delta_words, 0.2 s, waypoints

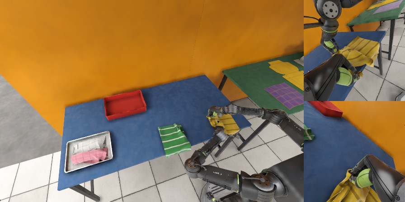R 491 1044 751, -14 99 -1, -53 -6 84, 0, tips 15 34 124, 21 49 125, 2 48 125, -12 47 121, -28 49 109. L 528 1052 566, 24 97 1, -25 7 -97, 0, tips 17 -36 125, 17 -51 126, 7 -45 63, -10 -43 56, -22 -42 51. Base. Camera 1909, -1 74 67, 100 2 0

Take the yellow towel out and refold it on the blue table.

R left 7 down 9 near 3 tipaway 0t503529488i498482492m502493496r500500500l500500500 L left 8 down 10 near 2 tipnear 1t502470486i506529485m500500501r500500500l500500500 B500500500
